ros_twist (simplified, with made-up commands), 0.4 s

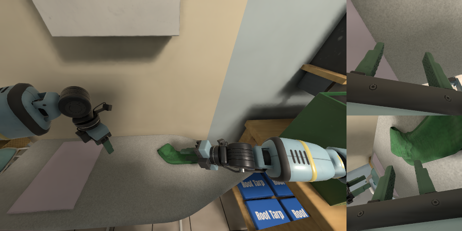R 430 -44 946, 33 76 -56, -23 -51 -83, 33. L 425 285 1004, 0 1 -100, -49 -87 0, 66. Base. Head 2 40. Camera 161 2 1392, 76 2 -65, 3 -100 0

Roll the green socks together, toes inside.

right_twist: {linear: {x: 0.028, y: 0.053, z: 0.067}, angular: {x: -1.08, y: 0.55, z: -0.14}}
right_gripper: {position: 0.042}
left_twist: {linear: {x: 0.000, y: 0.000, z: 0.000}, angular: {x: 0.00, y: 0.00, z: 0.00}}
left_gripper: {position: 0.066}
cmd_vel: {linear: {x: 0.000, y: 0.000}, angular: {z: 0.000}}
head: {pan: 0.00, tilt: 0.00}
